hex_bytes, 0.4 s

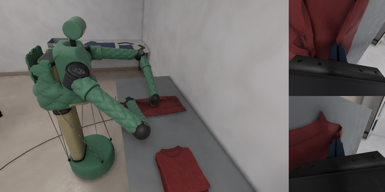R -118 983 1236, -17 62 77, -41 -75 52, 2. L 122 979 1240, -14 75 64, -17 -66 73, 4. Base. Camera 1814, 3 58 81, 100 -5 0

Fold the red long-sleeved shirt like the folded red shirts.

8057E57FD800800800FFF7FF7E37F7800800800FA9800800800
